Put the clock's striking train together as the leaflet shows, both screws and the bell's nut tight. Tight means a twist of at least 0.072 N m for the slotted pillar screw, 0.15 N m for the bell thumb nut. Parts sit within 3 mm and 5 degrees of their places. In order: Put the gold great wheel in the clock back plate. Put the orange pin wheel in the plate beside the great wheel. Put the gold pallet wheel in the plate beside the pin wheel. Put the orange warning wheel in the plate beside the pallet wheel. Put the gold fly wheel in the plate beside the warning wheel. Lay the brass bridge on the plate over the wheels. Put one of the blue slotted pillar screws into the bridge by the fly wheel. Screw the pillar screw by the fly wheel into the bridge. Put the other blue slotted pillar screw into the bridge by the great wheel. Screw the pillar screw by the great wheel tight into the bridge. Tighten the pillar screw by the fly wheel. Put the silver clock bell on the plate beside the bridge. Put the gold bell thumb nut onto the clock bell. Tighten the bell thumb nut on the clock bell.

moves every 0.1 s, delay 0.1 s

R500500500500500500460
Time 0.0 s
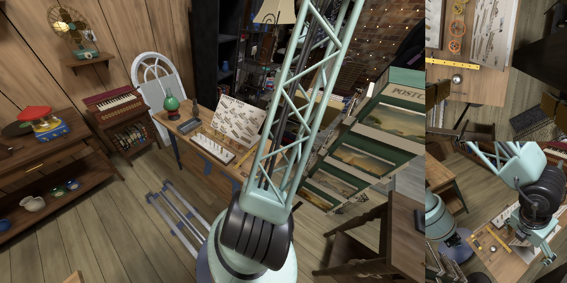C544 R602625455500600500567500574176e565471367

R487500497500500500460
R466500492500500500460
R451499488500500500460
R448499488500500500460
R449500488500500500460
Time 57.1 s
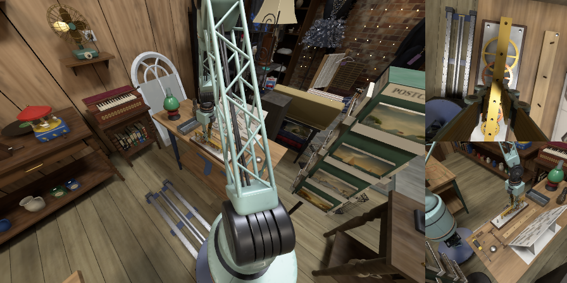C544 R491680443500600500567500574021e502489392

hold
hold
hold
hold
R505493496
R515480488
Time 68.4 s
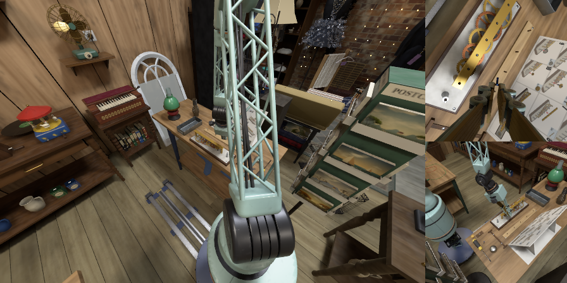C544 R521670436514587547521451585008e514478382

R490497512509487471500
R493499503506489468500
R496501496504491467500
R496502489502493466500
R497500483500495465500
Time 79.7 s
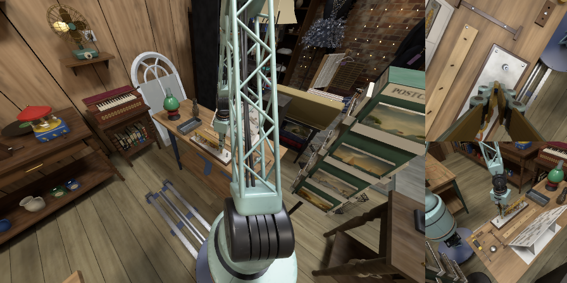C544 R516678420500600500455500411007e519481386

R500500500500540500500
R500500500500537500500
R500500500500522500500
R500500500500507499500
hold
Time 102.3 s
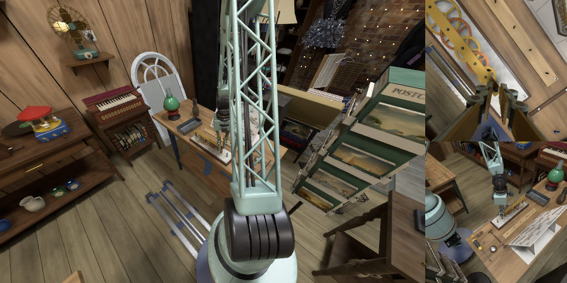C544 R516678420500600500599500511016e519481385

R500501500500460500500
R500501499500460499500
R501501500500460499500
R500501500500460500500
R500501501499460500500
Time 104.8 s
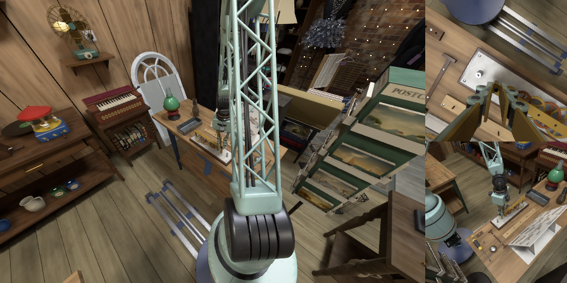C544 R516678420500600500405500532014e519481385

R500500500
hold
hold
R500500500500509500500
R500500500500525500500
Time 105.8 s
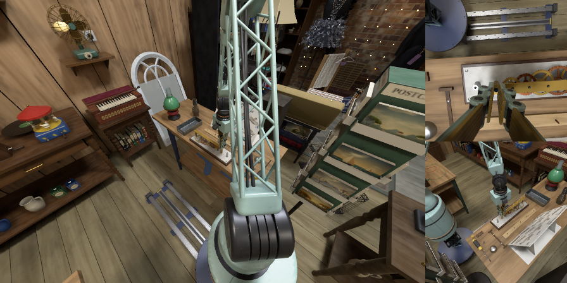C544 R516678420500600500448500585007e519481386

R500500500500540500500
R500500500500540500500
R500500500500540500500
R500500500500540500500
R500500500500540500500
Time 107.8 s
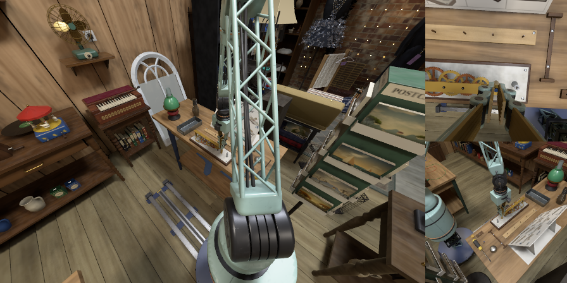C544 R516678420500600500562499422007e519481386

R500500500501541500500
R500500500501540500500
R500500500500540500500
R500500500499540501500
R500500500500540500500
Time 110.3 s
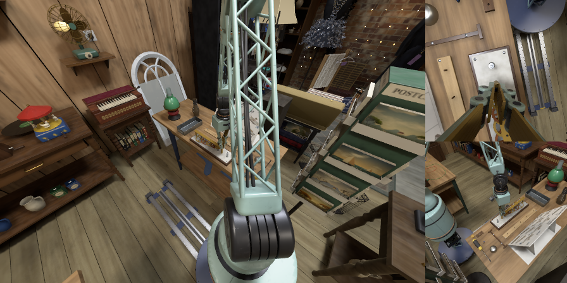C544 R516678420500600499411499455007e518481386

hold
hold
hold
R503497499500499499500
R510488494501495498500
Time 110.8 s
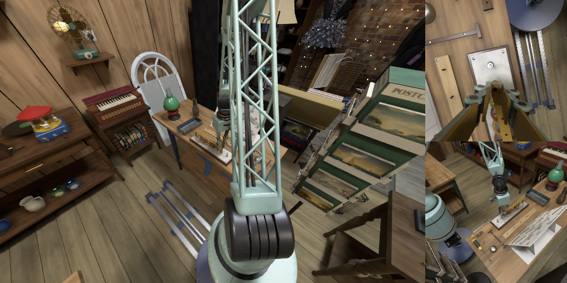C544 R516678420498600499411498455020e520481386

R517480489501491498500
R527484482501483499500
R536495478500475500500
R541501474499471500500
R543502473499472499500
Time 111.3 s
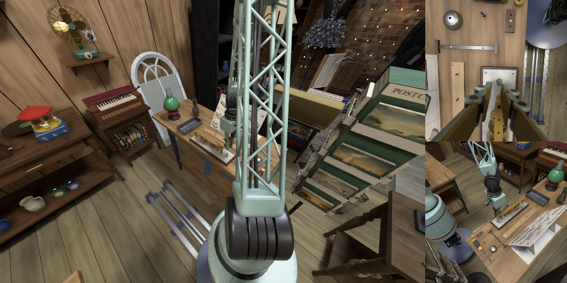C544 R530672412499600501428500430020e527474378

R543503473499472499500
R543503473499471499500
R542503473499471499500
R541504472499472499500
R539511475499472498500
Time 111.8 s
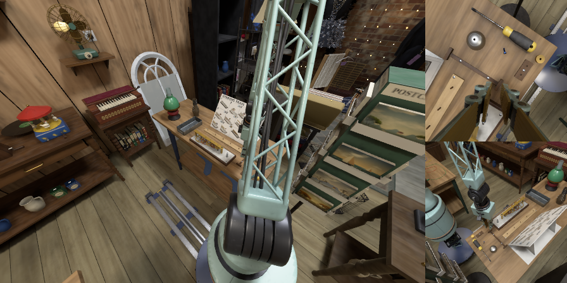C544 R552673397499600501474501403020e546473375

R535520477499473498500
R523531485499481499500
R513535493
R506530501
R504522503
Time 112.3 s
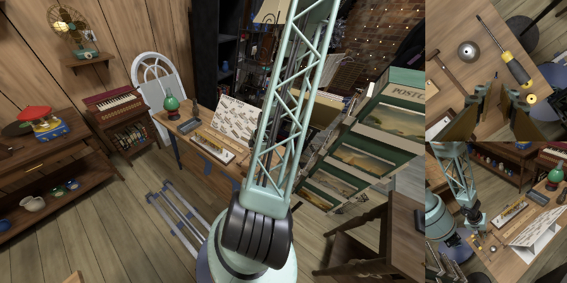C544 R566688388499600500505500400020e564484382

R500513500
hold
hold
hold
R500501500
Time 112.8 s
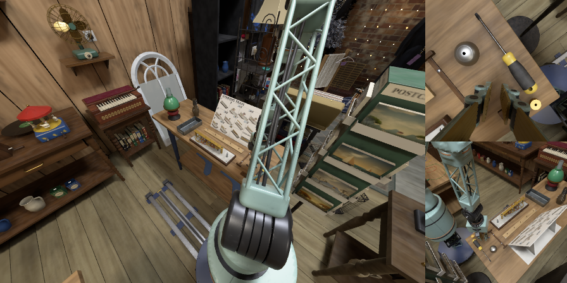C544 R566692388500600500504500400020e566490388

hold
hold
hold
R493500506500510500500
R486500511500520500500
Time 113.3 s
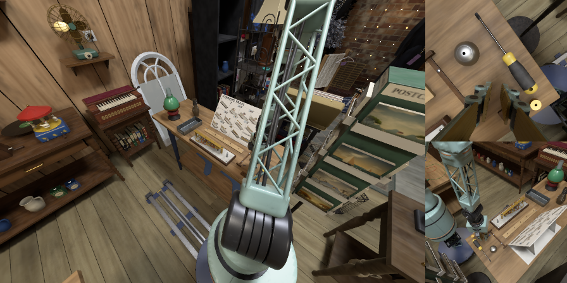C544 R566693389500600500503500400020e566490388

R483500513500524500500
R484500513500525500500
R486500512500523500500
R488500510500519500500
R493500506501511501500
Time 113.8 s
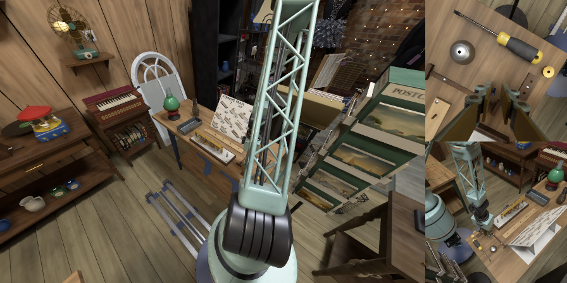C544 R557693395501600499460500408020e557490391

hold
hold
hold
hold
hold
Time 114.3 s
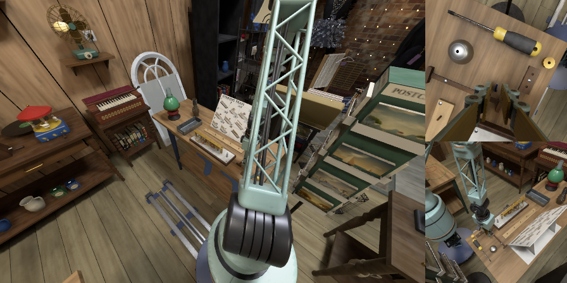C544 R556693396500600500455500411020e555490392

R501500499
R501500499500500500500
hold
hold
hold
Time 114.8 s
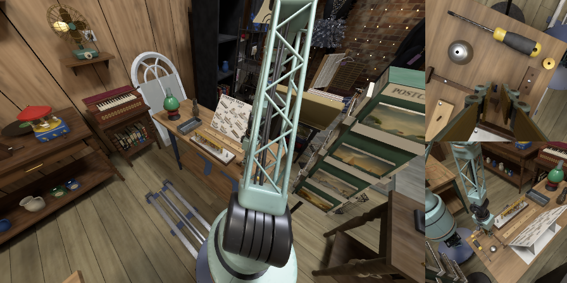C544 R557693396500600500455500411020e556490392

R500500500500500500494
R500502500500501500500
R501504500500502500500
R500506501500503500500
R500506501500503500500
R500506500500502500500
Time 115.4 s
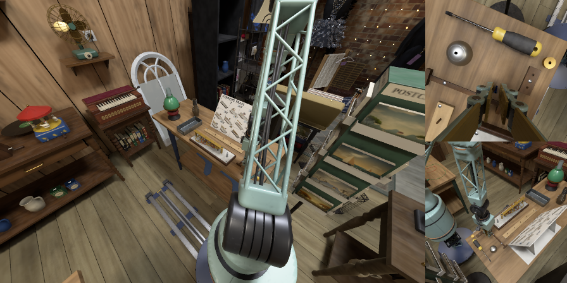C544 R557694396500600500452500412014e556492393

R500506500
R500505500
R500505500
R500505500
R500505500
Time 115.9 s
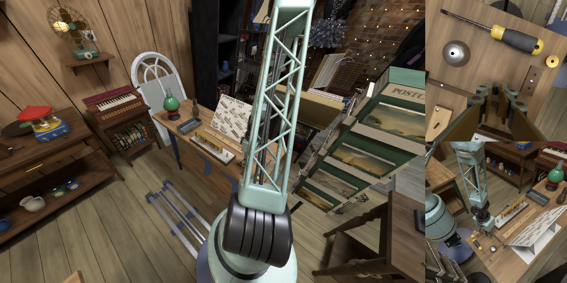C544 R557697396500600500451500413014e557495396

R500503500
hold
hold
R500500500500500500486
hold
hold
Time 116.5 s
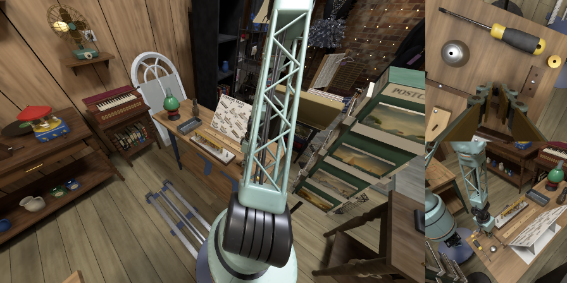C544 R557699396500600500451500413014e557496397

hold
hold
hold
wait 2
R506500500
R511499500
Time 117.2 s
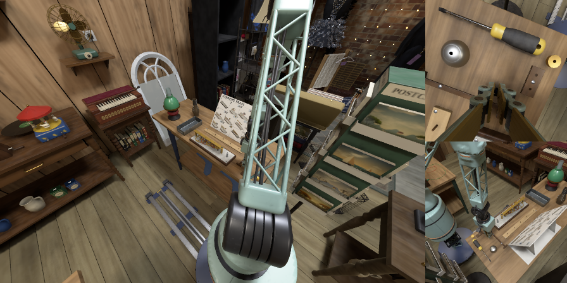C544 R557699396500600500451500413007e557496397

R513499501
R511500501
R510501501
R508500501
R504500500
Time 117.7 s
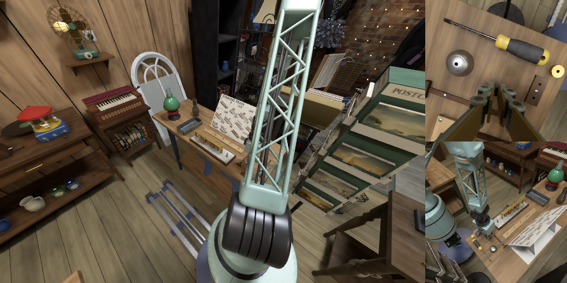C544 R563699396500600500451500413007e562496395

R501500500
hold
hold
R500500500500500500512
hold
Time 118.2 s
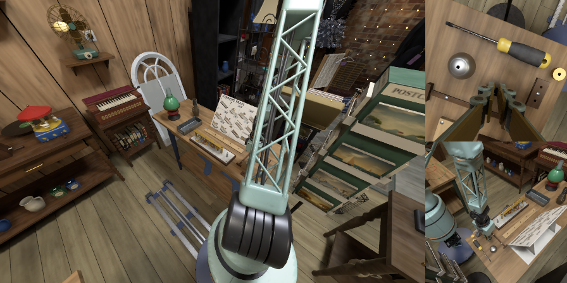C544 R564699396500600500451500413007e563496395

hold
hold
R499499500500501500500
R496491503500503500500
R492484505500505500500
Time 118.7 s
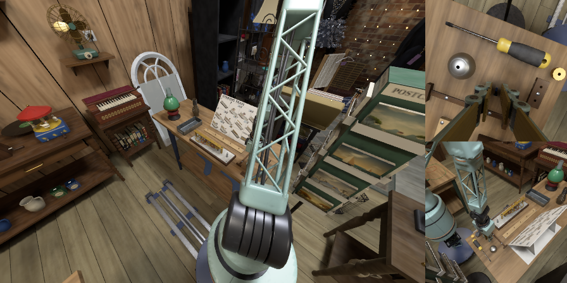C544 R564698396500600500450500413020e563496395

R489484507500507500500
R490491507500508500500
R494497505
R498499501500502500500
hold
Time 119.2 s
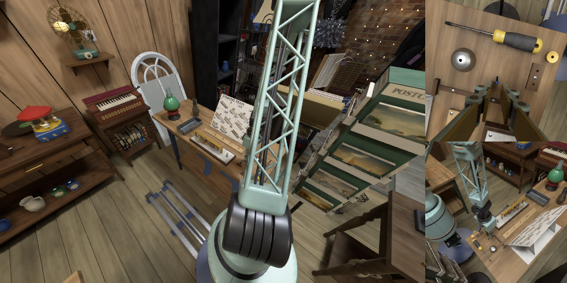C544 R559693399500600500441500419020e557490391

R500500500
hold
R500500501500500500496
R500502500500499500500
R500505500
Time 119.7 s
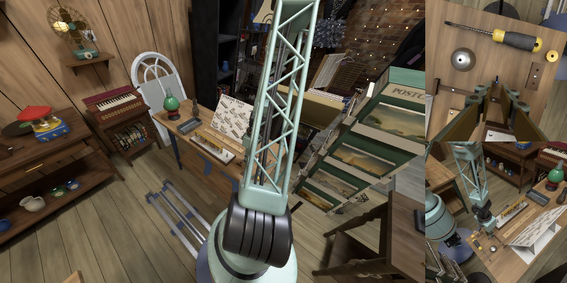C544 R559693399500600500441500420018e557490391

R500506500500498500500
R500506500
R499506500500499500500
R500506500
R500505500
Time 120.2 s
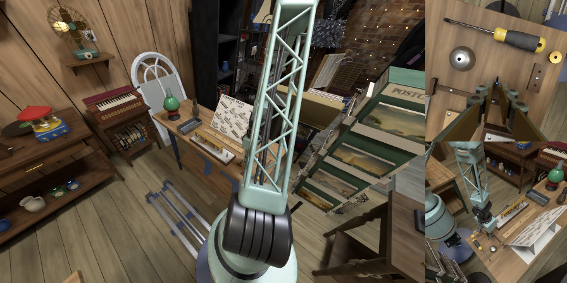C544 R559696399500600500443500418016e557493394

R500505500
R500505501
R500504501
R500503500
hold
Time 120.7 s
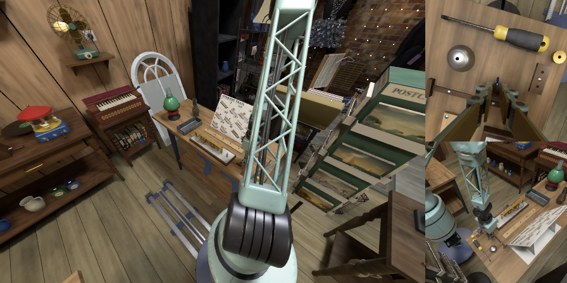C544 R559698400500600500443500418016e558496396

hold
hold
R500500500500500500492
hold
hold
hold
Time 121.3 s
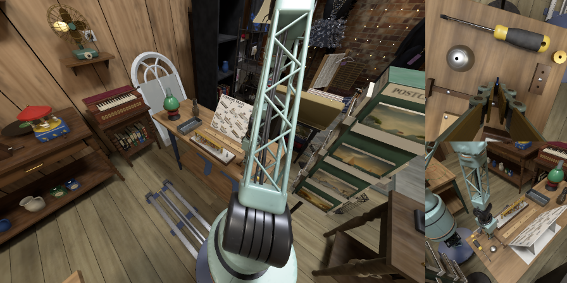C544 R559699400500600500443500418008e558496396

hold
R500500500500500500497
hold
hold
R500486500
R500470500
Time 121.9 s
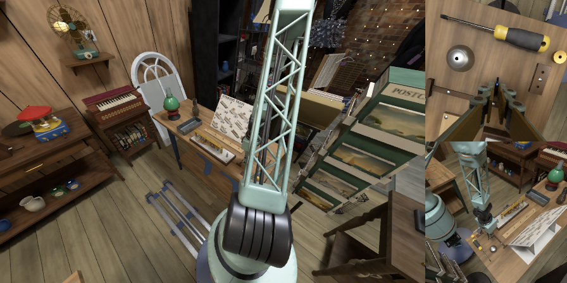C544 R559699400500600500443500418008e558496396

R500456500
R497453502
R487455508499499500500
R477462514498496500500
R474476517496485500500
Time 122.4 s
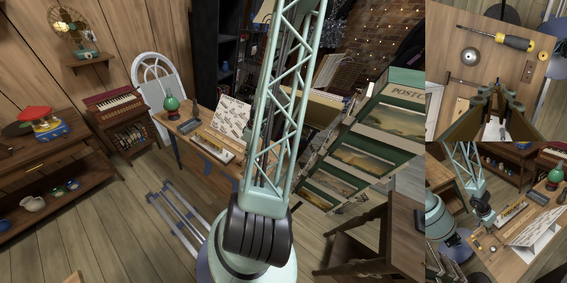C544 R557677401500600501443501418008e551477379

R476487516494473501500
R478494515493468501500
R479496514494467500500
R479497513494467499500
R480498513494467499500
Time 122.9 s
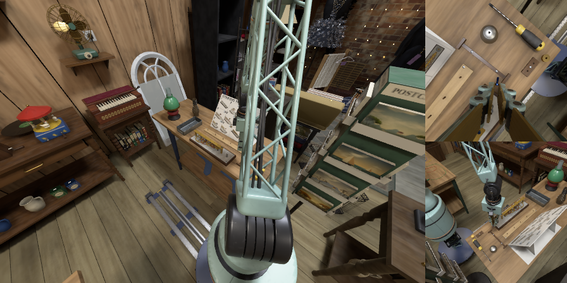C544 R544669409503600491485492401008e537474377

R480500513494467498500
R480500513494468498500
R479500514494468497500
R479500514494468496500
R478501514494468495500
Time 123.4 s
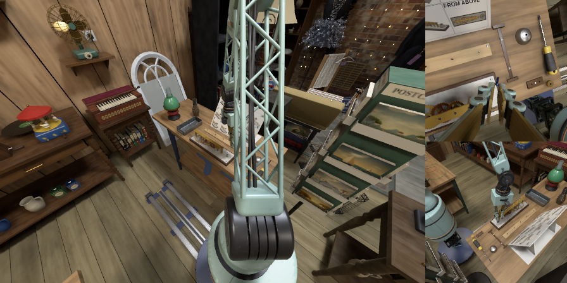C544 R533669416515598484544479413008e522478382

R478501514493468495500
R478500515492469494500
R478500514492469494500
R478501515492469493500
R478501515492469492500
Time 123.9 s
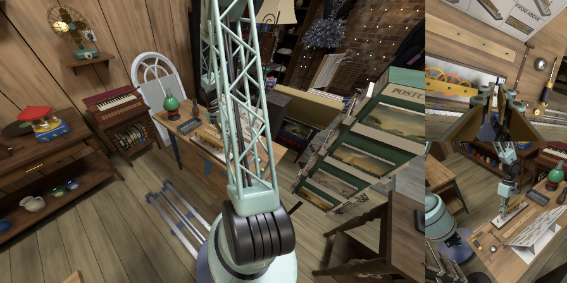C544 R522669424534593484582463457008e503484387

R477501515491469491500
R478501515491469491500
R478500514491470490500
R477501515491470489500
R477500515490470488500
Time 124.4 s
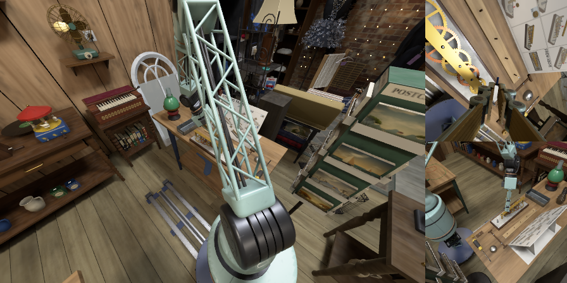C544 R510669432554584494584447514008e482492389

R477501515490471487500
R477500516490472486500
R476501516489472485500
R476501515489472484500
R476501516490472484500
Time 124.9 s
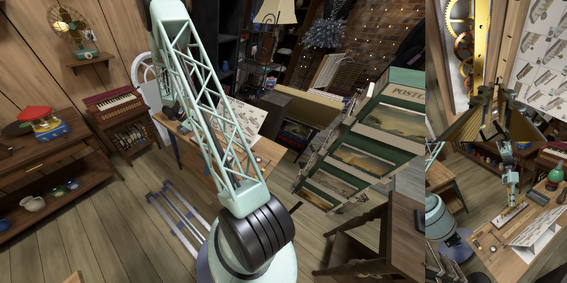C544 R497669440571569512548440564008e461503389

R476500516490473483500
R476500516490474482500
R475501516490474480500
R475501516490475479500
R474501517490475479500
